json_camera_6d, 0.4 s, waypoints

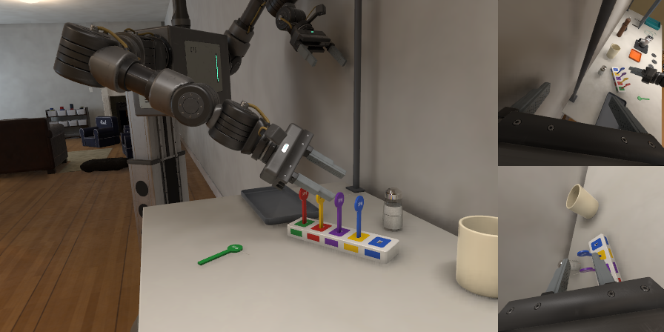R 151 31 671, 86 51 -4, -48 78 -40, 41. L 225 -299 1063, 46 75 -48, -82 15 -55, 110. Camera 315, -5 -97 -22
{"right": {"position": [0.151, 0.031, 0.671], "rotation": [0.172, -0.367, -0.914, -0.480, 0.779, -0.403], "gripper": 0.041}, "left": {"position": [0.225, -0.299, 1.063], "rotation": [0.344, -0.641, -0.686, -0.821, 0.149, -0.551], "gripper": 0.110}}

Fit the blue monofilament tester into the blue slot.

{"right": {"position": [0.195, 0.062, 0.670], "rotation": [0.172, -0.367, -0.914, -0.481, 0.779, -0.403], "gripper": 0.041}, "left": {"position": [0.226, -0.299, 1.064], "rotation": [0.344, -0.641, -0.686, -0.821, 0.148, -0.551], "gripper": 0.110}}
